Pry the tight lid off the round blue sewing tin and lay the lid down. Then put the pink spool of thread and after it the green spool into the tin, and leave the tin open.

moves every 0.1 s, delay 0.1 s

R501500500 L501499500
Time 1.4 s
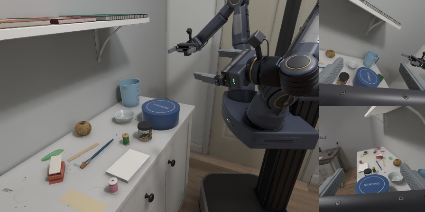C525 R525555535443507418419508558110e607493561 L534538398436507576569462561110e619492400

R500501499501499500500 L501501501499501500500
R499503497503498499500 L501504503497502500500
R497506495505497498500 L501509507494503501500
R496509494506497496500 L501513511491505501500
R495513492508495495500 L501518515488507501500
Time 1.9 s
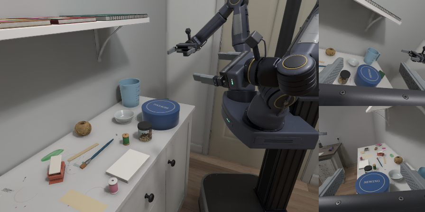C525 R524557534446512417417507555110e606493561 L535541400438511578571466561110e619492400

R493516490511494495500 L501522517486508502500
R492518488512493494500 L500524518485508502500
R492518488513493494500 L500524518484508502500
R492518488513493494500 L499524519484509502500
R492518488513493493500 L497524520483509502500
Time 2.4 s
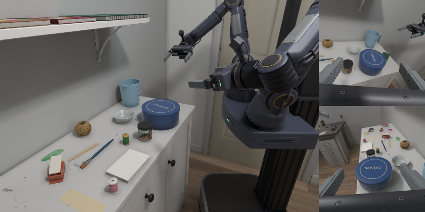C525 R520566528458535416412506547110e602494562 L534553410449530581581484557110e618492399

R492518488513493493500 L495525520483509501500
R493518488513493493500 L494524521484509501500
R493518488513492493500 L492524521484509502500
R492518489513492494500 L490524522484509502500
R492518490513493494500 L488524523484508502500
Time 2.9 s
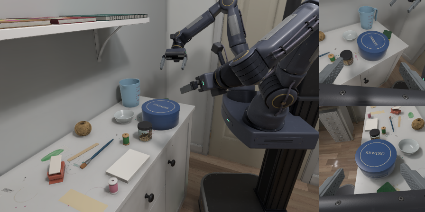C525 R515576522476558422407509535110e594495561 L531566421461552576590503544110e615492399

R493518489513493494500 L487524523484508502500
R493518489513493493500 L484524524484509502500
R493518490513492493500 L481524525484509501500
R493517490513492494500 L477523527484508501500
R493516490513493494500 L474522528484508502500
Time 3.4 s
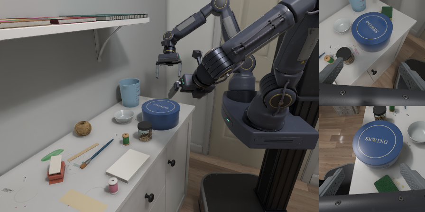C525 R511586516495577436404514525110e581498557 L522579434471572563595516526110e604492400

R493516490513493494500 L471523530484509503500
R493517491513493493500 L469523530484509502500
R493517491513492493500 L468523530484508502500
R493516491513492494500 L468522530484508502500
R495515493511494495500 L472521526485508502500
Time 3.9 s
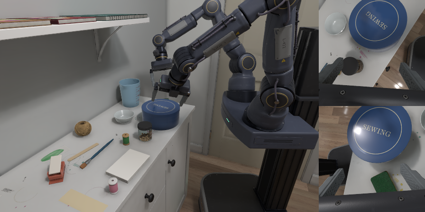C525 R506595511513589457403521515110e567502547 L505592450476587544597524504110e582493411

R497513496510495495500 L478520521487507502500
R500510499507496496500 L486516513490505502500
R501507499505497498500 L494511505493504502500
R501504500503498499500 L500506500
R501501500
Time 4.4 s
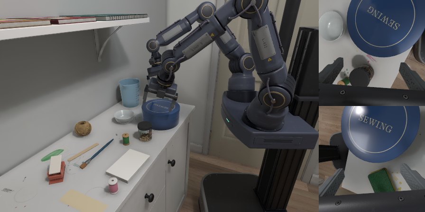C525 R505601510522593471404526511110e559507538 L497601458478593529596527489110e569497426

hold
hold
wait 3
R502499499
hold
R502499500
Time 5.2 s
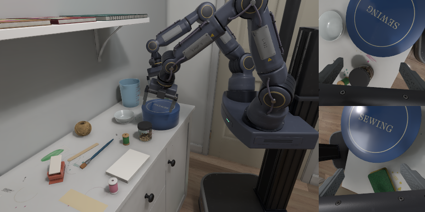C525 R505601510523593472404527511110e559507538 L497601458477593529596527489110e569497426

hold
hold
R501506500 L502506501499500500500
R501515499 L502514501
R501525498 L502524502
R500530497500501501500 L502530502500500499500
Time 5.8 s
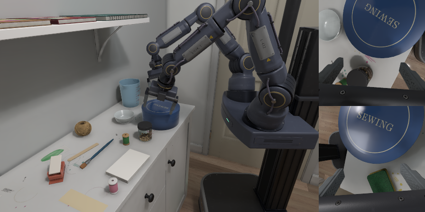C525 R505606509523593472404527511110e558508538 L497605458477593528596527489110e567497427

R500529496 L502529503
R500524495500500501500 L502524505500500499500
R500515494 L502515507
R500507492 L502507508
R500501491500500501500 L502502509
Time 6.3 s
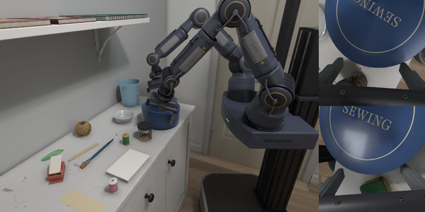C525 R505618507522593471404526511110e552513536 L497618461479594528596525489110e559503429

R500500490 L502500510
R500500487 L503500512
R500500484 L503500516
R500501483497500499500 L503500517502501501500
R500501483496500497500 L503501516503501504500
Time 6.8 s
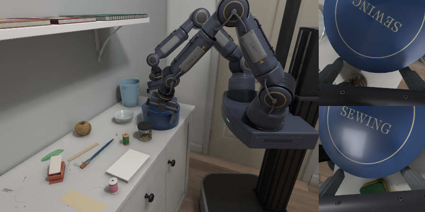C525 R504618506522594474404525512110e551514534 L498618462478594525596525489110e559503433

R500501483496501494500 L503501516504502506500
R501500484495501493500 L503500516505502507500
R501498485495501495500 L503499515505502506500
R501497487495501496500 L504497513504502505500
R502496490 L504496510
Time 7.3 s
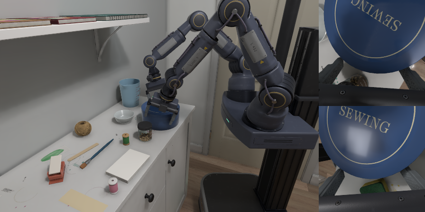C525 R504619506528592474406532511110e549517533 L497619462472592525594532490110e559503432

R502495493 L503495508
R502495493496502499500 L502496507
R501496493
L502497507503502501500
hold
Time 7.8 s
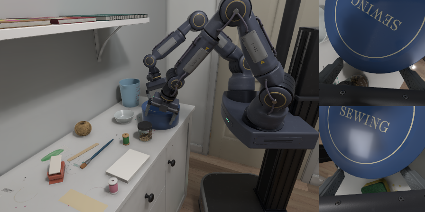C525 R504618506529592472406533511110e549517534 L497618462471592527594533490110e560502430

hold
R501499495494502502500 L502499506505503498500
R501501496492503505500 L502500504508504495500
R501500498493502508500 L501500501507503493500
R501498499497501508500 L502498500503501492500
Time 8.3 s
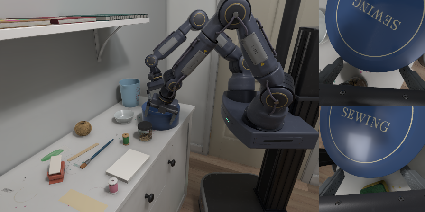C525 R505619506524591466405529512110e550516537 L497619462477591533595528489110e558504426

R501498495499500506500 L502499504500501494500
R500498490500500503500 L502499510
R499499484 L503500516
R499499479 L504500521
R499500478 L504500522
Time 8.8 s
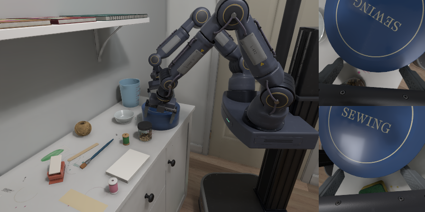C525 R504619505517593468403522512110e552513537 L498618462482593532597522489110e556505427

hold
R499500478
hold
R499500478494501500500
R499499478494501498500 L504499522506502502500
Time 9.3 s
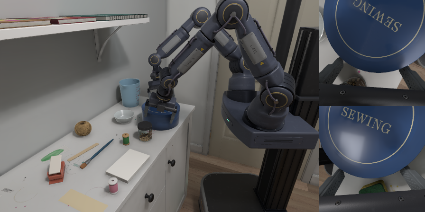C525 R504619505517594470403522512110e552513536 L497618462482594530597522489110e557504429

R499498477494501495500 L504498523506502505500
R499498477493501494500 L504498523506502507500
R500498476493501494500 L505499524506503506500
R500499476493502493500 L505500524506504506500
R501500476493502493500 L504500525506504506500
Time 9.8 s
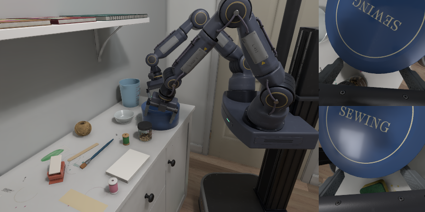C525 R504618505524592470405528512110e550515536 L497618462475592530595528491110e558503428

L504501525506505505500
R501501476
hold
hold
R501502481494502498500 L503502520
R501502485494502499500 L502502515505505502500
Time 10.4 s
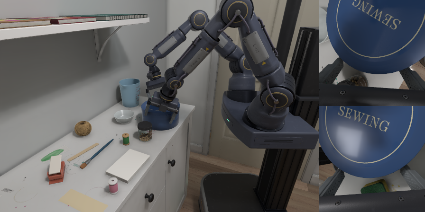C525 R504617506526591469406531512110e549516535 L497617462473591531595531492110e559503427

R501502489494502500500 L501502511504505500500
R501502493495503502500 L501502508504505499500
R501501496496504502500 L503501505504505498500
R501499499497504504500 L504499501503505498500
R500496503499503509500 L503498495501503498500
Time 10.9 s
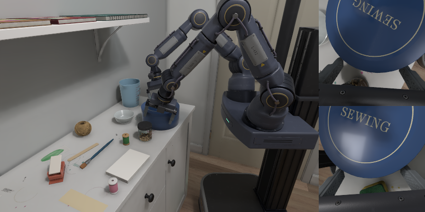C525 R504619505522591465405528513110e551515537 L497618462478591534595528488110e557504424

R500492506501503515500 L501497491501501499491
R501490504502501518500 L500497489503505503500
R501492500502500517500 L500498491506510508483
R500495498501500511500 L501498493508513511500
L501498495508513511490
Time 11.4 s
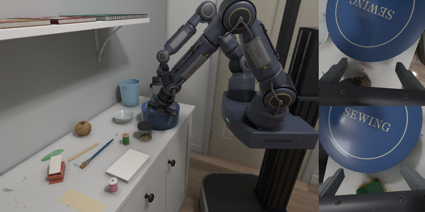C525 R504615507496594467401501515110e560506540 L497618458477588542592534480093e557506415

L501498497507513511500
L501498499507513511491
L502498499507513511500
L503498499508513511492
L503498499508513511500
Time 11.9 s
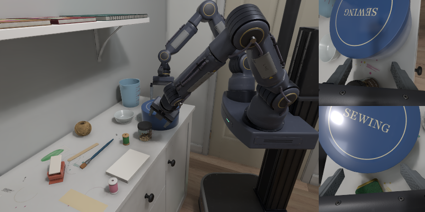C525 R504615507495594467401500515110e562505540 L497617457473576559576554465068e557513394

L503498500507513511491
L502498500507513512500
L503498501507513511492
L503498501508513511500
L503497502508512511494
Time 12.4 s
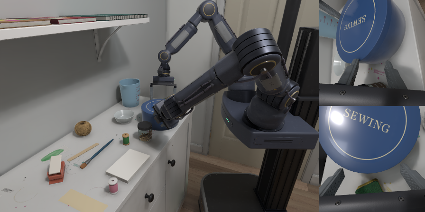C525 R504615506495594467401500515110e562505540 L498616456475561575554573458050e559526377

L504497502507512511500
L504498502507513511500
L504498502507513511500
L504498503507513511500
L504498504507513511500
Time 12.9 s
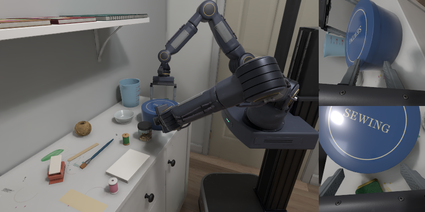C525 R504615506495594467401500515110e562505540 L500615457483546587528587460044e559540367

L504498504507513511500
L504498505507512511500
L504498508507512510500
L503497511504507506500
L501495511502503502500
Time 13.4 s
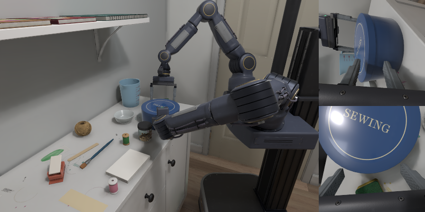C525 R504615506495594467401500515110e562505540 L501614460497532595502595468044e557553364

L501489507503500501500
L501484502507500500500
L501479499511500500500
L500477500513500501496
L500482504510500501500
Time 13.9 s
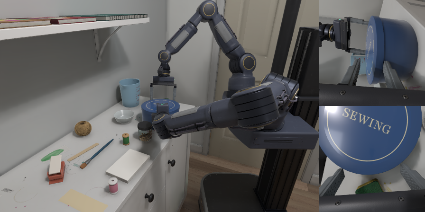C525 R504615506495594467401500515110e562505540 L501607462497520598501598480044e557556363

L501491511506500500490
L500499520
L500503527500500500486
L500505528
L500505525
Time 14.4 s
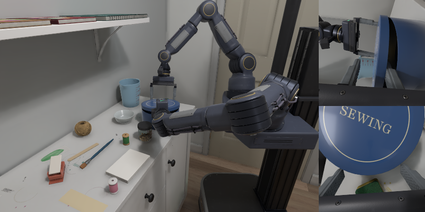C525 R504615507495594467401500515110e562505540 L501604471497513599501599487040e555561364

L500503516
L501501507
hold
hold
L501499500
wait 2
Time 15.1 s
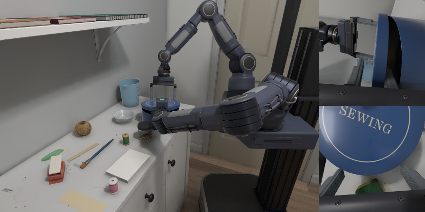C525 R504615506495594467401500515110e562505540 L501606476497513599501599487030e551564367

hold
hold
R501500501
hold
hold
hold
L501499500500500500470
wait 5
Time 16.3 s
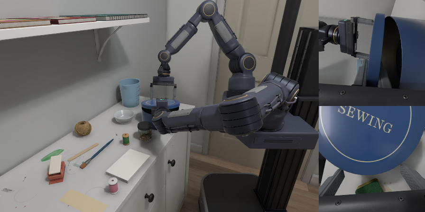C525 R504615507495594467401500515110e561505540 L501606476497513599501599487014e551564367

R501497500 L501495501501500500500
R501493500 L501488501503500501500
R502485502 L501480501506500501500
R503476504 L501472500509500501500
R508471511500503500500 L499468496508498500500
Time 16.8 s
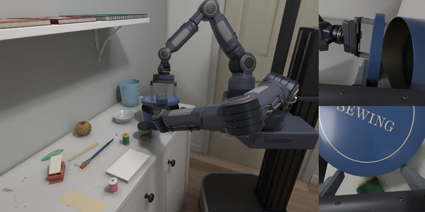C525 R504611507495594467401500515110e563504541 L501600476497507600500600493014e552564366

R516470521500506500500 L494469487503496500500
R522477528500507500500 L487478475499492499500
R523489529500507500500 L480492463498489498500
R522497528500507500500 L475501453498486497500
R519499524500506500500 L474504452497485498500
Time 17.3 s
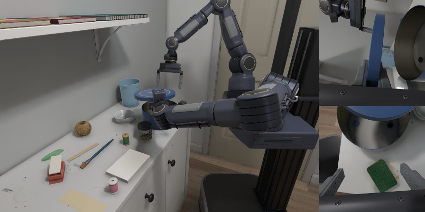C525 R513600519491594468403499526110e578496546 L494590463484505599503600496014e559558361

R517499522501506500500 L474504451497485498500
R515500518501505499500 L474504451497485497500
R511500514500504499500 L474505450497485497500
R507500510 L474504450497485498500
R505499507500501500500 L474504451497485498500
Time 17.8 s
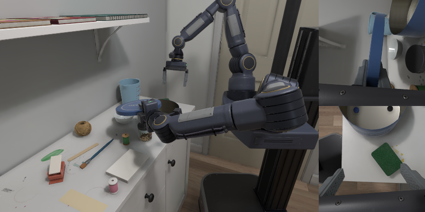C525 R521600528489594469406500534110e586494551 L479593437458512590509599491014e569554356

L475504452497486497500
L475504450496485497500
L475503449496485498500
L475504449497485498500
L475504450497485497500
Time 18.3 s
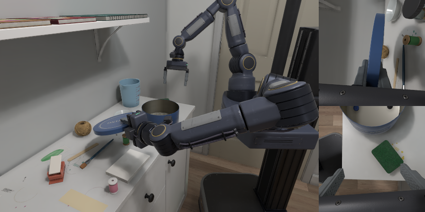C525 R521600529489595469406500535110e588494551 L465595410437520575517598489014e573551355

L476503451497485498500
L476503450497485498500
L476504449497485498500
L476504449496485497500
L476503450496485497500
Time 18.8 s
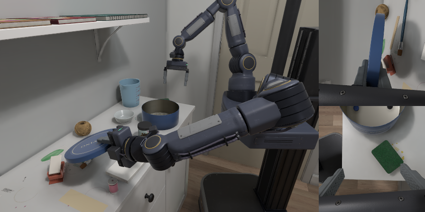C525 R521600529489595470406500535110e588494551 L451598383420527554525596489014e570551356

L477503451497485498500
L479504454497486498500
L482504460497488498500
L487505471498490499500
L494508485499493499500
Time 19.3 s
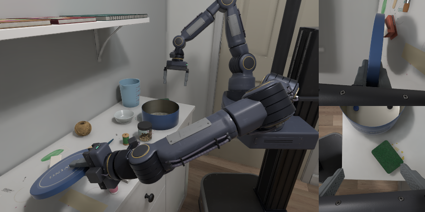C525 R521600529489595470406500535110e588494551 L439600359411533531532594490014e563553360

L498507495499496500500
L500503500
hold
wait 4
L501497502
hold
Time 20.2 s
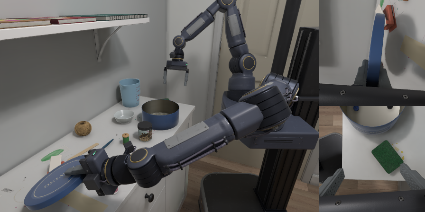C525 R521600529489595470406500535110e588494551 L437603356410534526533594491014e561555360

hold
L501499501
hold
L501502501
L501506501
L501515501
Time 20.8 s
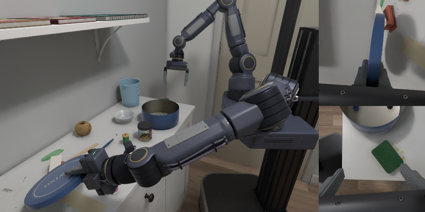C525 R521600529489595470406500535110e588494551 L437603356410534526533594491014e561556360

L501524501
L501527501499500500500
L500524500
L501518501
L501512501
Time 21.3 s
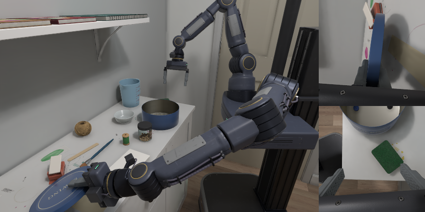C525 R521600529489595470406500535110e588494551 L437616356410534526533594490014e560564360

L502509501
L501505501
hold
hold
hold
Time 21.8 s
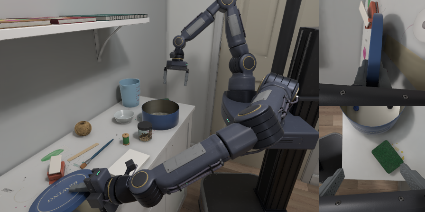C525 R521600529489595469406500535110e588494551 L437619356409532526531595491014e560568359

L502503501499501496520
L503505501499501494532
L504508502498500489500
L507512501496500483537
L509509499494500481500
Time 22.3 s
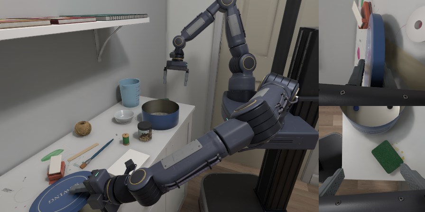C525 R521600529489595470406500535110e588494551 L438622357413542526540591489034e558566361

L512510497494500481500
L516508496496500484500
L519504495497500489500
L519501495498500494500
L516499497
